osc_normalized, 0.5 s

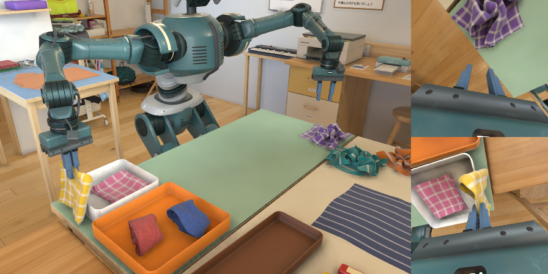R 258 -663 111, 0 -1 -100, -1 -100 1, 4. L 468 295 119, -1 0 -100, -77 -63 1, 35. Base. Camera 1028 -982 565, -62 66 -42, 73 69 -1

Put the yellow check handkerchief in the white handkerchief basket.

[-0.001, 0.154, -0.065, -0.053, -0.003, -0.003, 1.00, 0.000, 0.000, 0.000, 0.000, 0.000, 0.000, 0.37, 0.000, 0.000, 0.000]
